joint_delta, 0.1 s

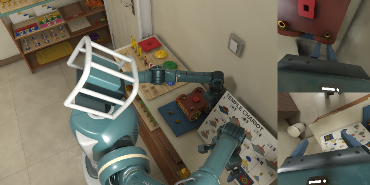R joints -22 135 28 113 -52 74 -143, 392 -277 345, 0 0 -100, 0 100 0, 110. L joints 67 11 -59 46 58 -90 -52, 610 130 97, 1 -4 -100, 99 16 0, 21. Torso joints 444. Base. Camera 60 -592 1238, 13 64 -76, 95 -30 -9

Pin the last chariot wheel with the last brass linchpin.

L513514507533505469510501 B500500500
